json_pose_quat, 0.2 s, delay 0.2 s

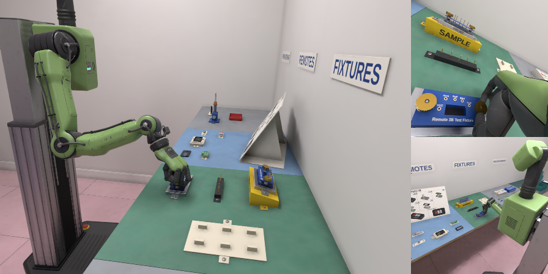R 530 -309 27, 0 1 -100, 86 -51 0, 8, tips 14 30 106, 18 62 107, 6 44 63, -10 41 56. Base. Camera 646 -1129 475, -3 95 -31, 100 4 4
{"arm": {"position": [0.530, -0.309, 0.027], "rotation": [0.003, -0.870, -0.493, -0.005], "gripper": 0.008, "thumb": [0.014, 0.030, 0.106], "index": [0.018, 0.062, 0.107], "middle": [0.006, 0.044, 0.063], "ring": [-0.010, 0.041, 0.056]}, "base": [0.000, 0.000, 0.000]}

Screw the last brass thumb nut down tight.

{"arm": {"position": [0.531, -0.308, 0.026], "rotation": [0.028, -0.903, -0.426, -0.055], "gripper": 0.000, "thumb": [0.020, 0.048, 0.097], "index": [0.021, 0.046, 0.098], "ring": [-0.010, 0.043, 0.056]}}
